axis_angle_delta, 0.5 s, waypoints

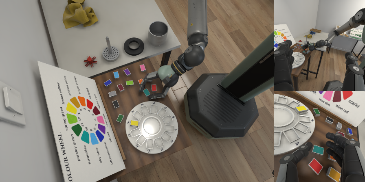R 555 -346 38, 77 -26 -58, -1 -92 39, 33, tips 0 -26 145, 23 25 147, 0 25 147, -23 25 147. L 515 87 327, -24 -97 -7, -97 23 10, 126, tips 0 76 145, 23 -74 147, 0 -74 147, -23 -74 147. Camera 788 -184 748, -27 -26 -93, -69 72 0

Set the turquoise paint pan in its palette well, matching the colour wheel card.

right position: 0.0 0.0 -1.1; gripper: 2.2; thumb: 0.0 0.5 0.0; index: 0.0 -0.5 0.0; middle: 0.0 -0.5 0.0; ring: 0.0 -0.7 0.0
left position: 0.0 0.0 0.0
